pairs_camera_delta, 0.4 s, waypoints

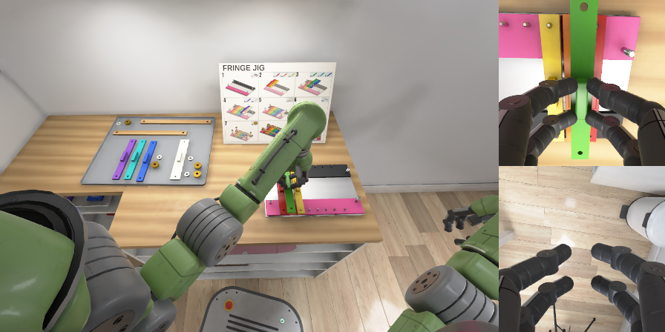R 563 180 565, 0 60 80, -20 -79 59, 18, tips 18 -17 147, 18 17 146, -18 17 146, -18 -17 146. L 124 47 672, 0 59 81, -100 1 -1, 7, tips 18 11 146, 18 -12 147, -18 -12 146, -18 11 146. Base. Camera 657, 0 -59 -81

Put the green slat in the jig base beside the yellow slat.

R: position x=+0 y=+0 z=+0 rotation rx=+0.0 ry=-0.1 rz=+0.0 grip=+1 index index_x=+0 index_y=+0 index_z=+0 middle middle_x=+0 middle_y=+0 middle_z=+0 ring ring_x=+0 ring_y=+0 ring_z=+0 | L: position x=+68 y=+17 z=-6 rotation rx=+0.0 ry=+0.3 rz=-0.5 grip=-7 thumb thumb_x=+0 thumb_y=-11 thumb_z=-5 index index_x=+0 index_y=+17 index_z=-7 middle middle_x=+0 middle_y=+16 middle_z=-7 ring ring_x=+0 ring_y=-16 ring_z=-7 | base forward=+0 left=+0 turn_left=+0.0
